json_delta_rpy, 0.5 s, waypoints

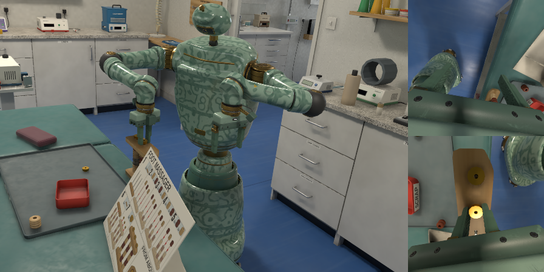R 497 -34 875, 0 -1 -100, -99 17 -1, 24. L 468 308 947, 0 0 -100, 92 -39 0, 95. Base. Camera 1546 873 1463, -79 -48 -37, -55 83 8

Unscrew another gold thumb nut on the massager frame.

{"right": {"position": {"x": 0.1, "y": -0.9, "z": -1.4}, "rotation": {"roll": -0.2, "pitch": 0.8, "yaw": 61.2}, "grip": 0.19}, "left": {"position": {"x": 0.3, "y": -0.3, "z": -0.2}}}
